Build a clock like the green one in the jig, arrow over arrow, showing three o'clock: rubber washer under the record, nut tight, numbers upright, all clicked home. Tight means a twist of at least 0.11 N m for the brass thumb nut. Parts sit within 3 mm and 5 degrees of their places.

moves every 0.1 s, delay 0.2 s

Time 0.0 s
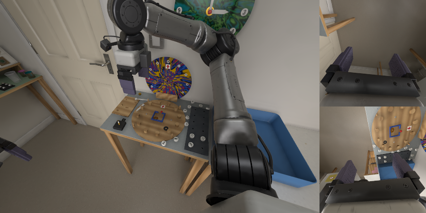C543 R487554330500600500531500595094e558536359 L423569263500600500469500405094e434535183 E428544

hold
R500498500 L500498500
R500494500e500494500 L500494500e500494500
R500488500e500488500 L500488500e500487500
R500482500e500482500 L500482500e500482500
R500478500e500479500 L500478500e500480500
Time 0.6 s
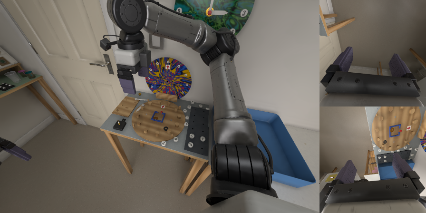C543 R487554330500600500531500595094e558536359 L423568263500600500469500405094e434536183 E428544

R500473500e499476499 L500473500e501477501
R500475500e499477499 L500475500e501477501
R500478500e500479500 L500478500e500479500
R500480500e500479500 L500480500e500479500
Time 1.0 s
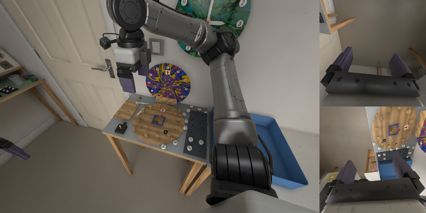C543 R487552330500600500531500595094e558536358 L423567263500600500469500405094e434536183 E428544

R500481500e500480500 L500481500e500479500
R500480500e500480500 L500480500e500480500
R500480500e500480500 L500481500e500481500
R500479500e500480500 L500480500e500480500
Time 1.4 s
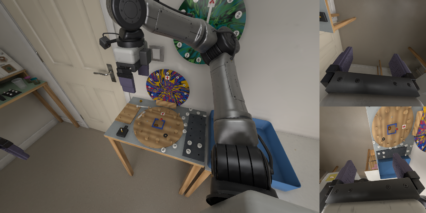C543 R487552330500600500531500595094e558536358 L423567263500600500469500405094e434536183 E428544

R500481500e500480500 L500481500e500480500
R500481500e500480500 L500480500e500480500
R500481500e500480500 L500481500e500480500
R500480500e500480500 L500481500e500480500
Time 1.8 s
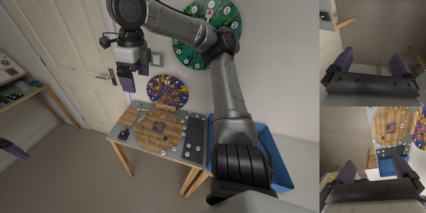C543 R487552330500600500531500595094e558536358 L423567263500600500469500405094e434536183 E428544

R500480500e500480500 L500480500e500481500
R500480500e500481500 L500480500e500481500
R500481500e500481500 L500481500e500481500
R500483500e500482501 L500483500e499481500
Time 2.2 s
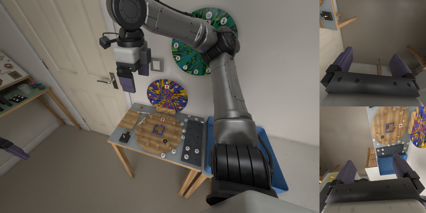C543 R487552330500600500531500595094e558536358 L423567263500600500469500405094e434536183 E428544

R500486500e501483502 L500486500e498482499
R500491500e501488501 L500491500e499488499
hold
hold
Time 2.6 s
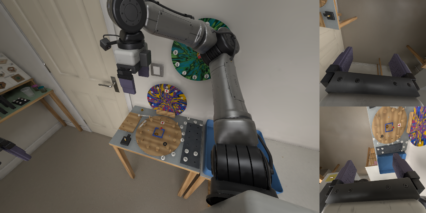C543 R487554330500600500531500595094e558537358 L423569263500600500469500405094e434536183 E428544

hold
hold
hold
B501500499
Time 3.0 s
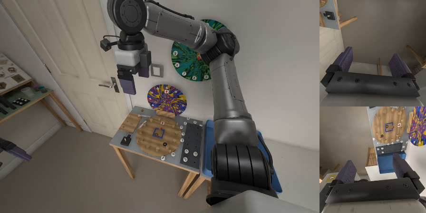C543 R487554330500600500531500595094e558536358 L423569263500600500469500405094e434535183 E428544

B504500493
B508500484
B514500474
B519501465
B524501456
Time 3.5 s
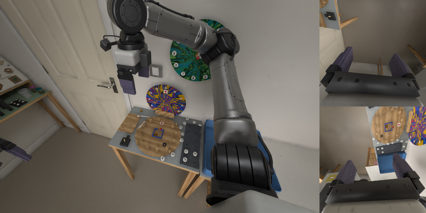C543 R487554330500600500531500595094e558535359 L423568263500600500469500405094e434535183 E428544

B529502448
B534504441
R499500500 B538506434
B541508429
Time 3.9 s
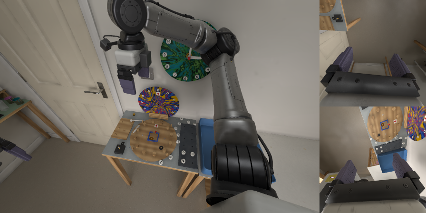C543 R487554330500600500531500595094e558536358 L423569263500600500469500405094e434535183 E428544

B544511424
B546514421
B547517418
B547520417
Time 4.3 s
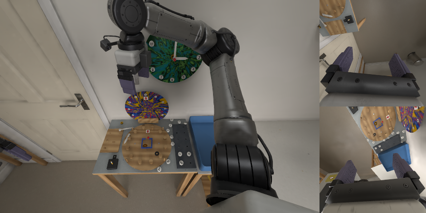C543 R487554330500600500531500595094e558536359 L423568263500600500469500405094e434535183 E428544

B545524417
B543526418
B540527420
B536528423
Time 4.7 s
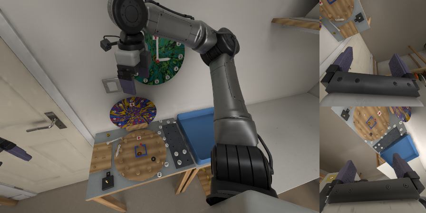C543 R487554330500600500531500595094e558536358 L423568263500600500469500405094e434535183 E428544

B532528427
B528527433
B523526439
B519524446
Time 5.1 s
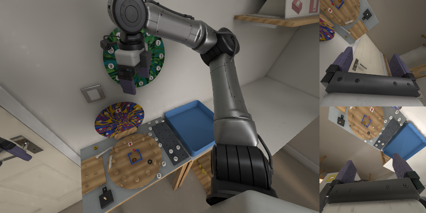C543 R487554330500600500531500595094e558536359 L423568263500600500469500405094e434535183 E428544

B515520454
B512516463
B508512472
B505509481
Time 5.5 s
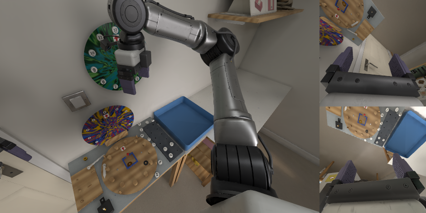C543 R487554330500600500531500595094e558536359 L423568263500600500469500405094e434535183 E428544

B503505491
hold
hold
hold
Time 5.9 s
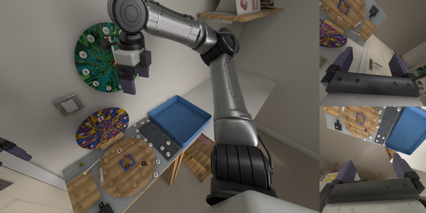C543 R487554330500600500531500595094e558536359 L423568263500600500469500405094e434535183 E428544

hold
hold
E504502
E524513
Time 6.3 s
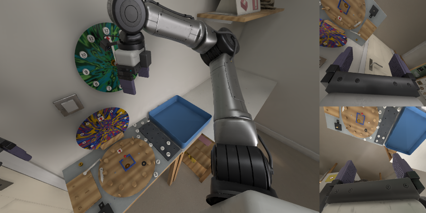C543 R487554330500600500531500595094e558536358 L423568263500600500469500405094e434535183 E428544

E555530
E585547
E599554
E590550
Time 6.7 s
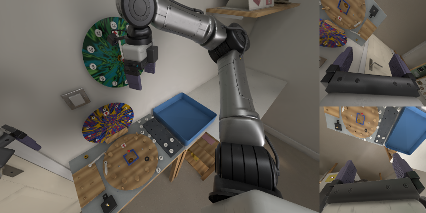C546 R495553331500600500538500592094e569535354 L427567270500600500462500408094e430534190 E433546

E561534
hold
hold
hold
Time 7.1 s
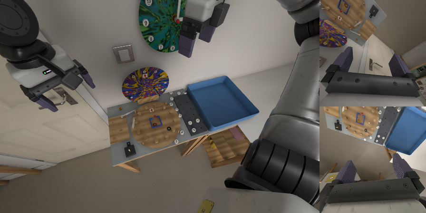C558 R534549330500600500570500572094e611530325 L448563299500600500430500428094e422530223 E454558

hold
hold
hold
R504511501500499500460 L495508493500501500460
R509524502500498500460e509527508 L489518484500502500460
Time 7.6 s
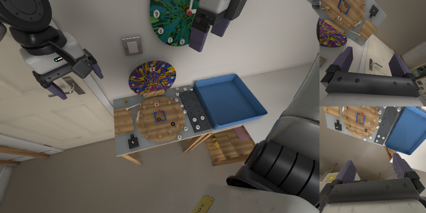C559 R539548329500600500573500569094e615530320 L451563302500600500427500431094e421529227 E457559

R515539504500496500460e514545511 L482530473500503500460
R520550506500495500500e520549505 L478537467500505500500
R523557506500494500460 L474543462500505500500
R523559506500494500465 L473545460499505500460
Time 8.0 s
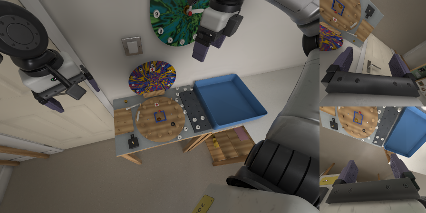C559 R543560331500600500570500572080e618540323 L446572294500600500425500434089e415532221 E457559

R523559506500494500500 L473545461499505500465
R524559506500494500500 L473544461500506500500e475523460
R524559506500494500500 L473544460500506500500e479522460
R523559506500494499500e522534477 L473544460500505500500e482523458
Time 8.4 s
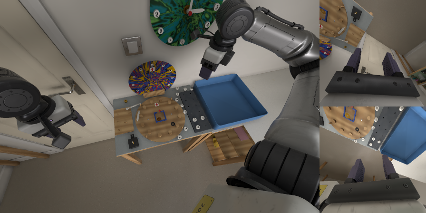C559 R553585334499600500563500578044e629561320 L434591277500600500420500440053e401543205 E457559

R524559506500494499500e522525475 L473545461499505500500
R525561507500494499500e522517474 L473545461499505500500
R525560507500494500500 L473545460500506500500
R524558507500494500500 L473545461500505500500
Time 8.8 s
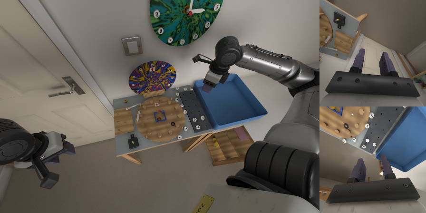C559 R563611336500600500556500583040e638577311 L423610260500600500415500447040e393553187 E457559

R523557506501494500500 L473544461500505500500
R521554506501494500500 L473545461500505500500
R517543504500496500500e504494495 L474543462500505500500e502516462
R513530503500497500500e502490499 L476541464500505500500
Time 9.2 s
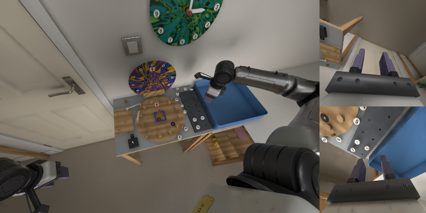C559 R573635339500600500548500588040e645581302 L411629244500600500411500454040e389564169 E457559

R507515502e500492501 L480532472500504500500
L486523479500503500500
L492512490
R499499501 L497504497
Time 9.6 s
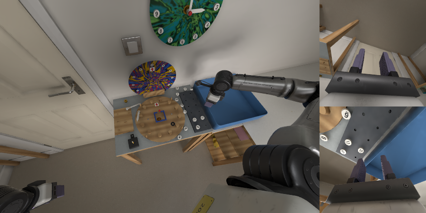C559 R578647340500600500545500589040e646578301 L402644230500600500409500460040e390570154 E457559

hold
hold
hold
hold
R487503501500504500481
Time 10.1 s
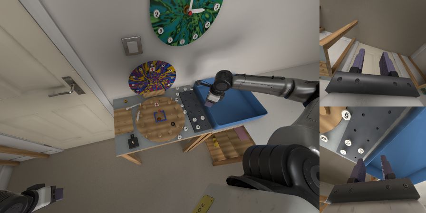C559 R578646340500600500545500589040e646578301 L401646228500600500408500460040e391572152 E457559

R472508502500509500500e479488530
R457511503500514500500e466484543
R448514503500518500500e456488548
R444515503500519500500e449492546
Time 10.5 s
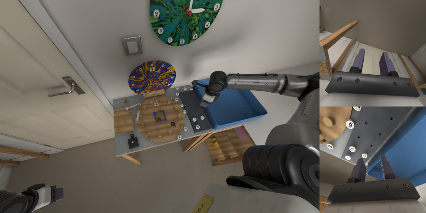C559 R570649341500600500553500585039e642576307 L401646228500600501408500460040e391572152 E457559

R443515503500519500500
R443515503500519501500
R443515503500519501500
R444515503500519500500
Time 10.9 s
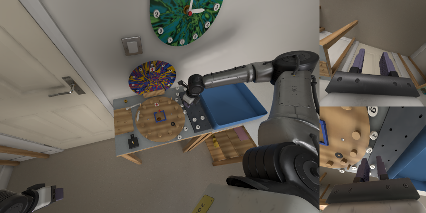C559 R546655342501600500574500568021e621572327 L401646228500600500408500460040e391572152 E457559

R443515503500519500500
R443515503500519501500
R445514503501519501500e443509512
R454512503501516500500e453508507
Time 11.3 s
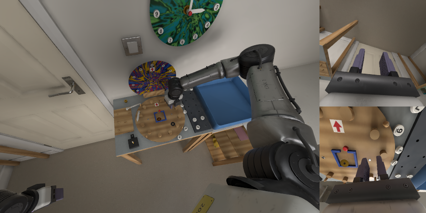C559 R522662343501600499590500544021e596574339 L401646228500600500408500460040e391572152 E457559

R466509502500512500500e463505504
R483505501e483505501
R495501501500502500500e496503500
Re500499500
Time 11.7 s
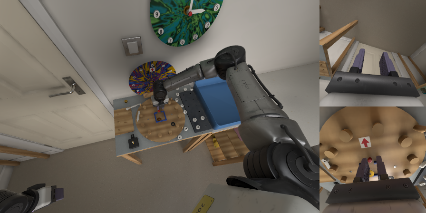C559 R504666344500600500597500525021e575577342 L401646228500600500408500460040e391571152 E457559

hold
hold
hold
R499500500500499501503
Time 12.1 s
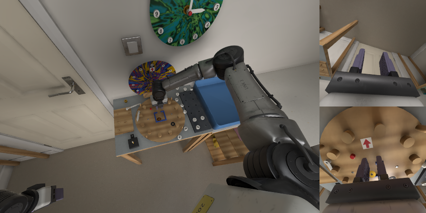C559 R504666344500600500597500524021e574578342 L401646228500600500408500460040e391572152 E457559

R496500500500493501500
R492500500500486500500
R486500501500478500500
R482500501500472500500
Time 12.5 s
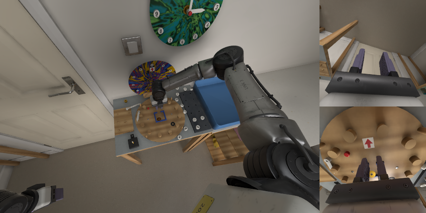C559 R503666344500600500595500530021e574578342 L401646228500600501408500460040e391572152 E457559

R481500500500469500500
R481500500500468500500e479497500
R481500500500468500500e480499499
R481499501501469500500e481499499
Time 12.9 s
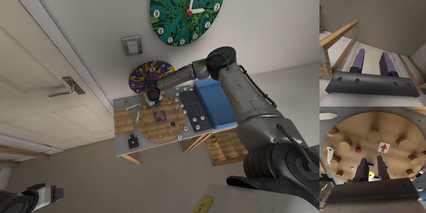C559 R495666344500600499575500566024e567579342 L401646228500600500408500460040e391572152 E457559

R484500500500475500500
R489500500500481500500
R495499500500490500500
R498500500
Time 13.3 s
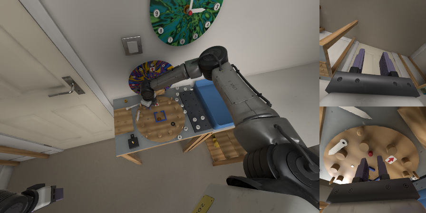C559 R488666345500600500543500590024e559578342 L401646228500600500408500460040e391572152 E457559

hold
hold
R499506500500495501500
R498512500500491501500
R499513500500493500500
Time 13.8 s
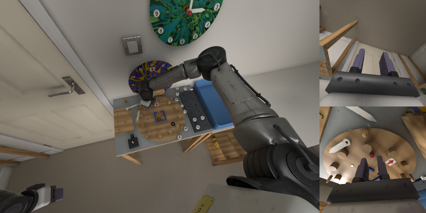C559 R487666345500600500538500593024e558578342 L401646228500600501408500460040e391571152 E457559

R499511500500496500500
R500509500500498500500
R500508500
R500505500
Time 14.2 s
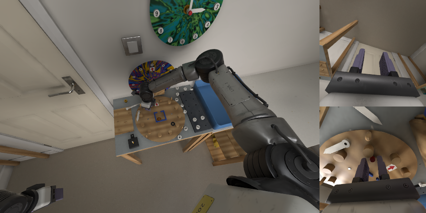C559 R487671345499600500528501596024e556581341 L401646228500600500408500460040e391571152 E457559

hold
hold
R500500500500500500476
hold
hold
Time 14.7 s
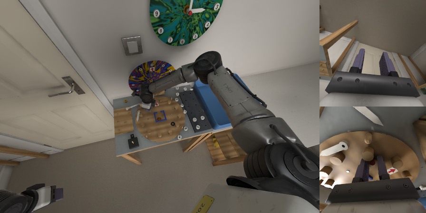C559 R487673345499600500528500596024e556583341 L401646228500600501408500460040e391571152 E457559

hold
hold
hold
hold
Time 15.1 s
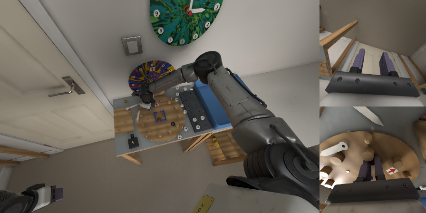C559 R487673345499600500528501596012e556583341 L401646228500600501408500460040e391571152 E457559

hold
R503488501
R510477502
R528479506e530484504
R546489509e544487503
R556497510e549490501
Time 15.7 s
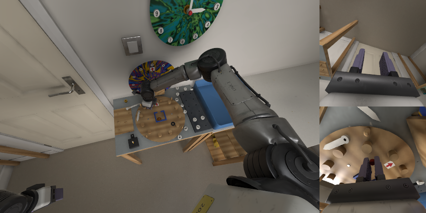C559 R490667345499600500528500596012e559580342 L401646228500600501408500460040e391572152 E457559

R557500510 L501501499
R556500510
R557500510
R557500510
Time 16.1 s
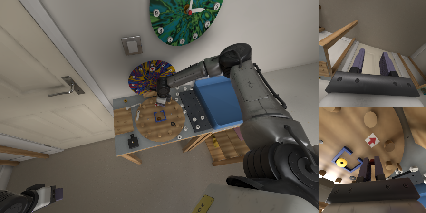C559 R512665350499600500528500596012e579575342 L401646228500600501408500460040e391571152 E457559

R557500510
R556500510e546495483
R556501510
R555501510
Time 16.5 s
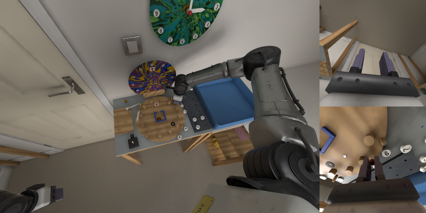C559 R537665354499600500528501596012e601575337 L401646228500600501408500460040e391571152 E457559

R551503509
R534509506
R515516503
R503516501
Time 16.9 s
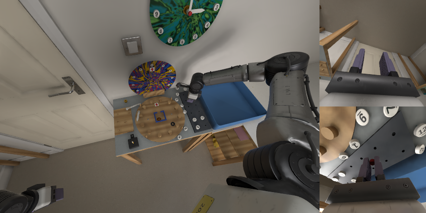C559 R559667358499600499528501596012e618574328 L401647228500600501408500460040e391572152 E457559

R499512500
R500507500
hold
hold
